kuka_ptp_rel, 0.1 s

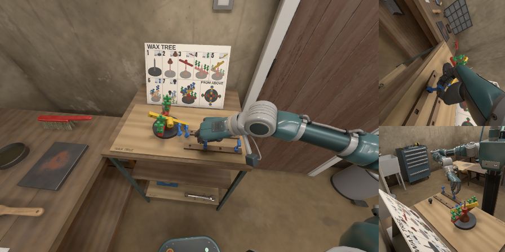R joints 71 69 -77 131 80 -45 -28, 438 -100 940, 38 2 -92, 12 99 7, 5, tips 15 40 123, 24 60 125, 6 59 124, -10 43 56, -22 42 51. Torso joints 655. Camera 131 -10 1374, 66 -5 -75, -8 -100 0

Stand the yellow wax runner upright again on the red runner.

PTP_REL {A1 -0.17, A2 -0.05, A3 -0.10, A4 -0.02, A5 -0.26, A6 0.14, A7 0.06}
GRIP(0.0)
